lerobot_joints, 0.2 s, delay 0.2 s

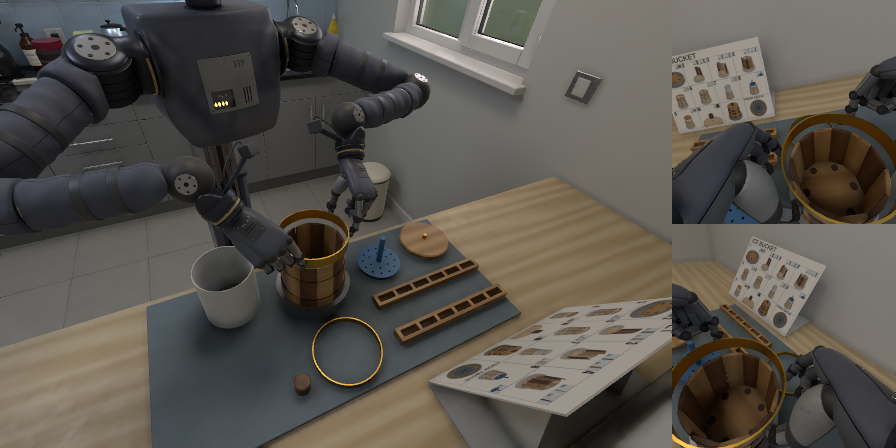R joints 64 54 -76 125 51 -55 72, 476 -87 1074, -8 41 -91, 98 20 0, 38, tips 12 10 124, 14 83 125, 6 44 73, -10 40 65, -21 40 58. L joints 65 47 -79 130 36 -68 94, 461 57 1072, 0 -42 -91, -100 0 0, 39, tips 12 -10 124, 14 -84 125, 6 -43 72, -10 -40 65, -22 -39 59. Torso joints 822. Base. Camera 843 -290 1530, -56 49 -67, 63 78 5
{"right_j1.pos": 64.0, "right_j2.pos": 54.3, "right_j3.pos": -75.6, "right_j4.pos": 124.9, "right_j5.pos": 50.7, "right_j6.pos": -54.9, "right_j7.pos": 71.9, "right_grip.pos": 40, "right_thumb_x.pos": 12.1, "right_thumb_y.pos": 9.9, "right_thumb_z.pos": 124.3, "right_index_x.pos": 14.3, "right_index_y.pos": 83.0, "right_index_z.pos": 125.5, "right_middle_x.pos": 6.1, "right_middle_y.pos": 43.7, "right_middle_z.pos": 73.2, "right_ring_x.pos": -9.7, "right_ring_y.pos": 40.1, "right_ring_z.pos": 65.1, "right_little_x.pos": -21.5, "right_little_y.pos": 39.6, "right_little_z.pos": 58.4, "left_j1.pos": 64.6, "left_j2.pos": 47.4, "left_j3.pos": -79.2, "left_j4.pos": 130.3, "left_j5.pos": 36.2, "left_j6.pos": -68.2, "left_j7.pos": 94.3, "left_grip.pos": 40, "left_thumb_x.pos": 11.9, "left_thumb_y.pos": -9.8, "left_thumb_z.pos": 124.1, "left_index_x.pos": 14.1, "left_index_y.pos": -83.6, "left_index_z.pos": 125.4, "left_middle_x.pos": 6.0, "left_middle_y.pos": -43.5, "left_middle_z.pos": 72.5, "left_ring_x.pos": -9.9, "left_ring_y.pos": -40.1, "left_ring_z.pos": 64.7, "left_little_x.pos": -21.6, "left_little_y.pos": -39.2, "left_little_z.pos": 58.8, "t1.pos": 822.5, "forward.pos": 0.0, "left.pos": 0.0, "turn_left.pos": 0.0}

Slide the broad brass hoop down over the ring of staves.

{"right_j1.pos": 63.0, "right_j2.pos": 53.5, "right_j3.pos": -76.0, "right_j4.pos": 124.1, "right_j5.pos": 49.7, "right_j6.pos": -54.6, "right_j7.pos": 72.1, "right_grip.pos": 38, "right_thumb_x.pos": 15.0, "right_thumb_y.pos": 11.0, "right_thumb_z.pos": 124.7, "right_index_x.pos": 14.9, "right_index_y.pos": 81.8, "right_index_z.pos": 125.7, "right_middle_x.pos": 6.1, "right_middle_y.pos": 43.7, "right_middle_z.pos": 73.1, "right_ring_x.pos": -9.8, "right_ring_y.pos": 40.1, "right_ring_z.pos": 65.1, "right_little_x.pos": -21.3, "right_little_y.pos": 39.6, "right_little_z.pos": 58.3, "left_j1.pos": 63.2, "left_j2.pos": 47.4, "left_j3.pos": -79.5, "left_j4.pos": 129.4, "left_j5.pos": 35.6, "left_j6.pos": -66.7, "left_j7.pos": 94.4, "left_grip.pos": 38, "left_thumb_x.pos": 15.4, "left_thumb_y.pos": -11.2, "left_thumb_z.pos": 124.5, "left_index_x.pos": 15.3, "left_index_y.pos": -82.8, "left_index_z.pos": 125.7, "left_middle_x.pos": 6.0, "left_middle_y.pos": -43.5, "left_middle_z.pos": 72.4, "left_ring_x.pos": -9.9, "left_ring_y.pos": -40.2, "left_ring_z.pos": 65.2, "left_little_x.pos": -21.4, "left_little_y.pos": -39.2, "left_little_z.pos": 58.7, "t1.pos": 822.5, "forward.pos": 0.0, "left.pos": 0.0, "turn_left.pos": 0.0}
